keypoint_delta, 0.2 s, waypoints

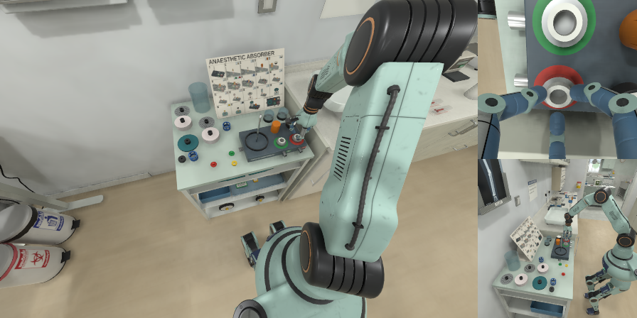R 288 596 501, 1 100 -1, 19 0 98, 30, tips 0 -22 146, 21 12 146, -20 12 147. Base. Head -20 59. Camera 681, 0 86 52, 100 0 0

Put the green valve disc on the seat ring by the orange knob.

R462484477500500503501501493t500501500i497498500m503499500 B500500500
